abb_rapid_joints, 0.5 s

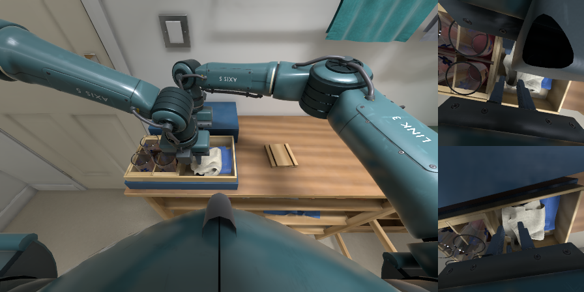R joints 95 -2 -97 69 -71 89 70, 435 77 74, -21 1 -98, -1 -100 0, 28. L joints 118 27 -118 126 -90 65 -85, 368 78 74, 21 -1 -98, -1 -100 1, 26. Torso joints 320. Base. Head 0 48. Camera 108 0 427, 67 0 -74, 0 -100 0
T_ROB_R: MoveAbsJ [95.0,-1.9,-97.1,68.7,-71.0,89.1,69.7], vmax, fine, tool0;
T_ROB_R: g_MoveTo 28.5;
T_ROB_L: MoveAbsJ [118.0,26.9,-117.7,125.9,-89.8,64.9,-84.8], vmax, fine, tool0;
T_ROB_L: g_MoveTo 25.7;
Set_torso [320.5];
Set_base [0.0,0.0,0.0];
Set_head [0.1,48.0];

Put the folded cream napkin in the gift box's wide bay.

T_ROB_R: MoveAbsJ [99.3,-0.7,-94.1,69.2,-68.1,93.3,70.1], vmax, fine, tool0;
T_ROB_L: MoveAbsJ [123.2,27.2,-112.9,124.2,-80.8,68.7,-88.7], vmax, fine, tool0;
